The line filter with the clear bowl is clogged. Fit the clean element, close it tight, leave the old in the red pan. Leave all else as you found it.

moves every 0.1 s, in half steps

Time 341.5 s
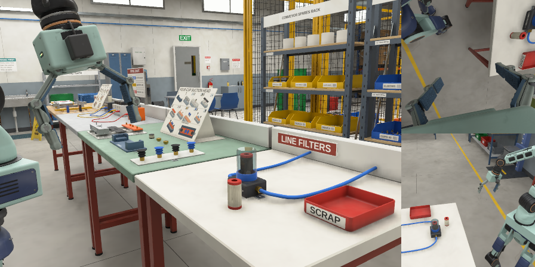C510 R453524394526597498573482566138e354423401

hold
E498502
E494506
E493508
hold
hold
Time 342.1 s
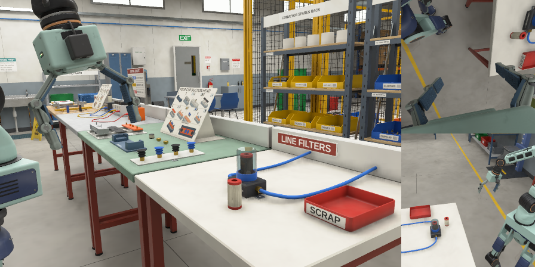C510 R453524394526597498573482566138e354423401

hold
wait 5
Re497506485
hold
hold
hold
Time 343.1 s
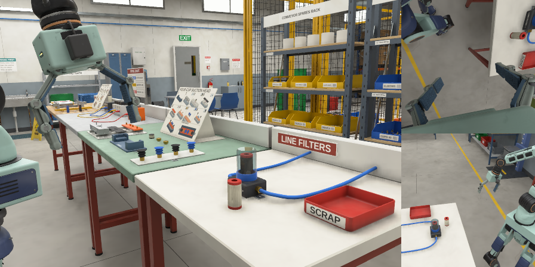C510 R453524394526597498573482566138e354424399

hold
B501498500
B502492500
B504485500
B505479500
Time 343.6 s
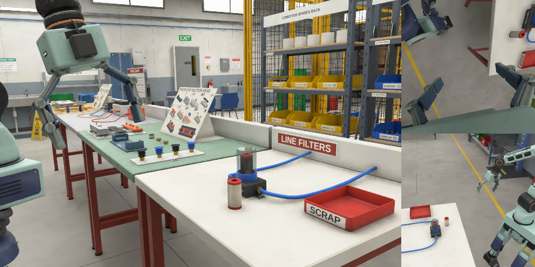C510 R456524393526597498573482566138e357424398

B507474500
B508470500
B509467500
B509466500
B508467500
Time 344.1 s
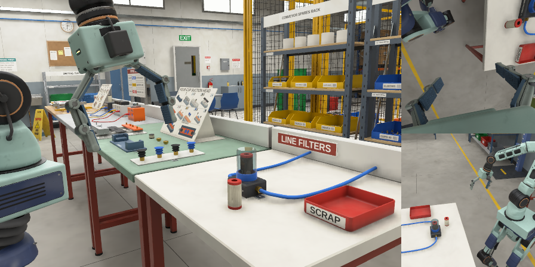C510 R472524386526597498573482566138e373424392

B508470500
B507474500
B506479500
B504484500
B502490500
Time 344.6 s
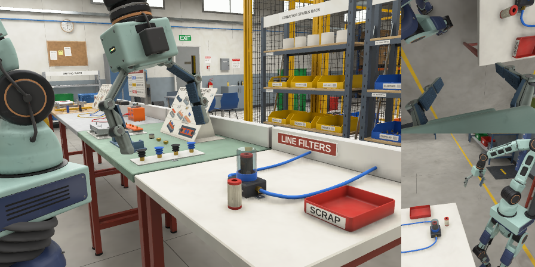C510 R485524382525597498573482566138e386424387

hold
hold
hold
hold
hold
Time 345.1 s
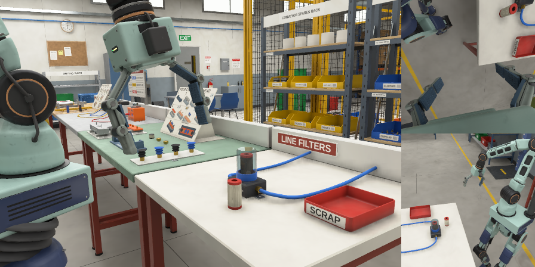C510 R486524381526597498573482566138e387424387

R506502512503512500500
R513506528506526502500e524490511
R524512547510542503500e539488508
R530514562515556504500e553482527
R534514573518568504500e564476561
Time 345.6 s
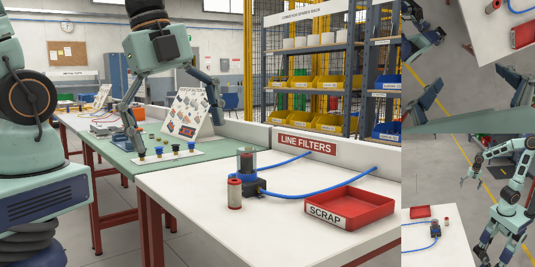C510 R491526391523597498590480539138e395421391

R538514581516574502500e568476575
R539518582515576504500e568484572
R539518582518576504500e567492566
R538518584518576504500
R539516582515576504500
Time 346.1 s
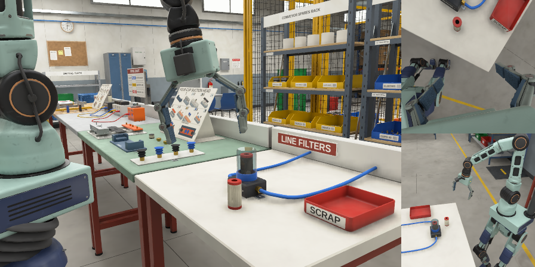C510 R501531413517599498593484466138e414417411

R539516582513576503500
R538516581513576503500
R538516581512578504500
R539516582512576504500
R538518584510576503500
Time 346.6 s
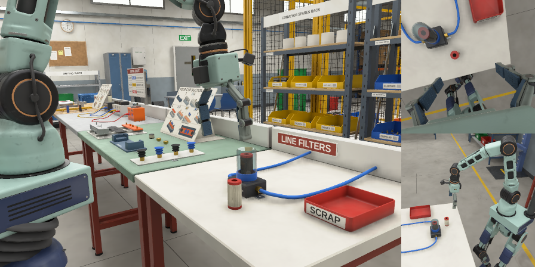C510 R512536436510599498546494411138e430421430

R538516581509578505500
R538516581509578505500
R539518582508578503500e537540578
R539518582505576504500
R538516581505576504500
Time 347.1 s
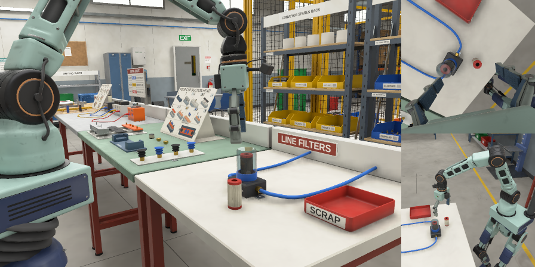C510 R523541459504600499473500404138e441431451

R534516576505572504500
R531514571505566504500
R525512556503550502500
R519508538502536501500
R513504523503524500500
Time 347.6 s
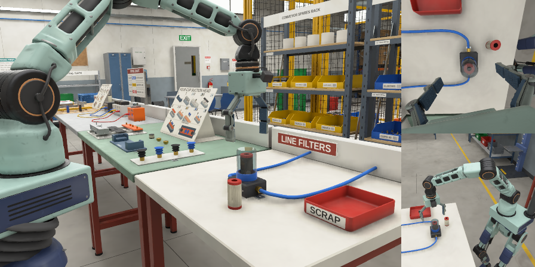C510 R530545475500600499428500431138e449443464

R507504513501512498500
R503502502500504500500
R500500500
hold
hold
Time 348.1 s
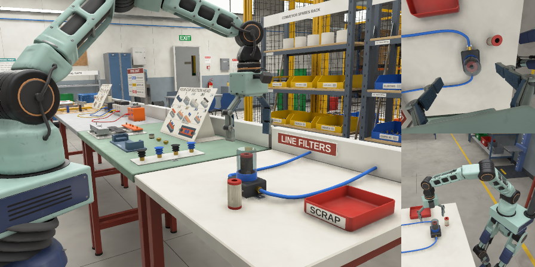C510 R531545477500600500422500437138e449444465

E494508
E479532
E457564
E437595
E426611
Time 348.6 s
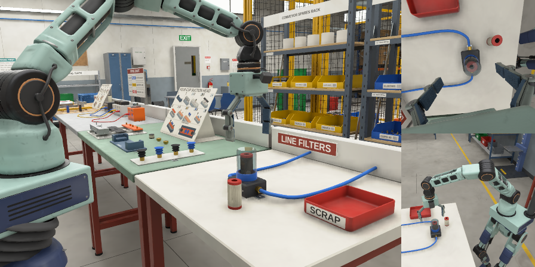C510 R531545477500600500422500437138e449444465

E428609
E442586
E465552
hold
hold
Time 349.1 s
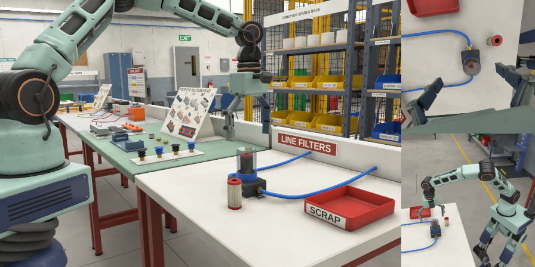C510 R531545477500600500422500437138e449444465

hold
hold
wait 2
R499504498500518500489
R495508497500536500468
R493514496500554500500
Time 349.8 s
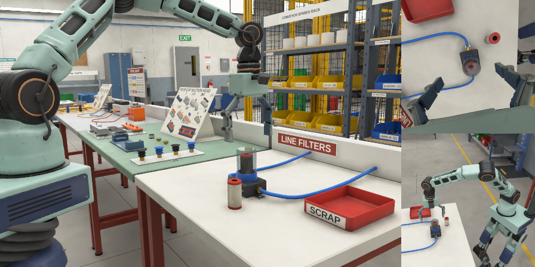C510 R531546477500600500415500448132e449445466

R491518494500570498462
R493520494500580498500e487518528
R495520497500582500479
R496522499500586500500
R498524500500586500490
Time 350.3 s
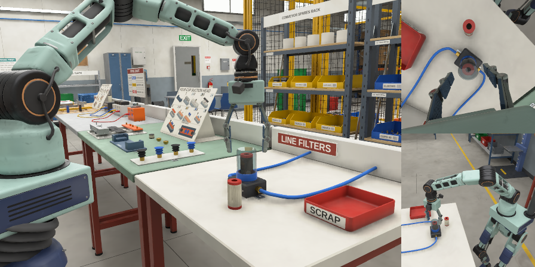C510 R529551475500600500402500521086e446450473

R498524500500584500500
R500524502500582500493
R500520500500570498500
R500516500500556498500
R500510500500538500500
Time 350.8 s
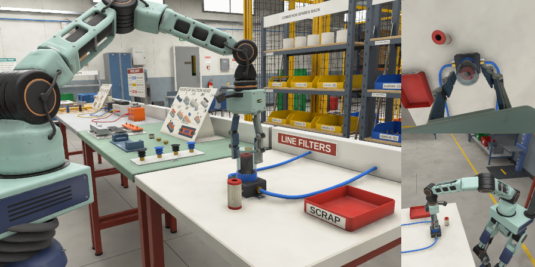C510 R529557475500600500435500576073e446456479

R500506500500522500500
R500504500500512500500
R500502500500504500497
R500500500500500500497
hold
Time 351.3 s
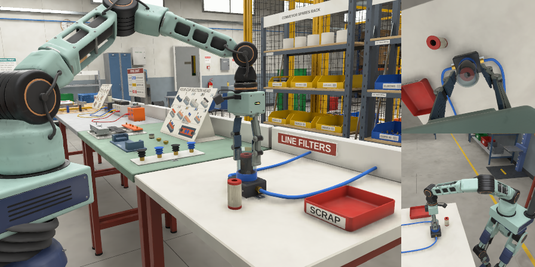C510 R529558475500600500448500585070e446457480

hold
hold
R500500500500498500471e499504504
R500500500500494500500e501504504
R500500502500490500500
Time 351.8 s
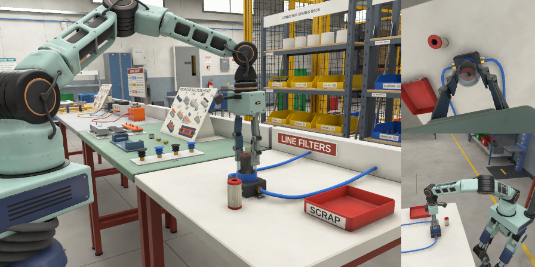C510 R529558475500600500446501584055e446458480

R499500504502486500500
R499500504502474500500
R499500504500460500500
R500500502500442500500
R500500502500424502500
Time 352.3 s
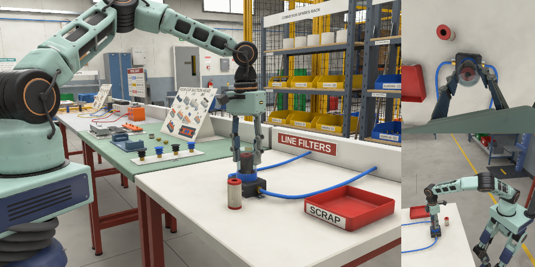C510 R529558475500600500419500559055e447455478

R500502502500406502500
R500502502500396500500
R502502500502394500500e510480474
R502502500501394502500
R502502500500394502500
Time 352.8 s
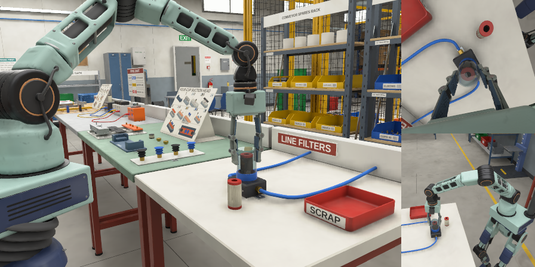C510 R528558475500600500406500465055e449449471

R502502500500392502500
R504502499500392502500
R504502499500392502500
R504502499500390502500
R504502499500392502500
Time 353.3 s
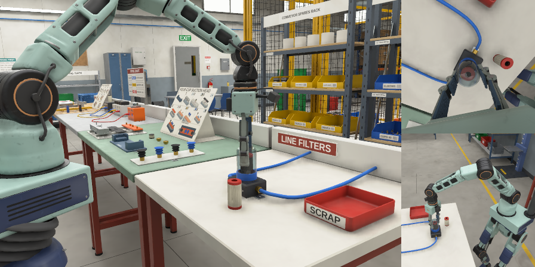C510 R528558475500600500472500404055e453444462

R504502499500392500500
R506502501500392500500
R506504501500392500500
R506504501500392500500e511496478
R506504501500392500500
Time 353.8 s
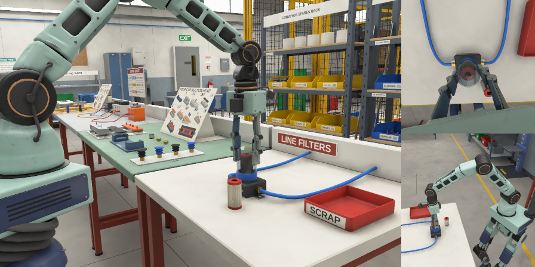C510 R528557475499600500576500435055e457442454

R504504501500392500500
R504504501500392500500
R504502501500392500500
R504502501500392500500
R502502500500394500500
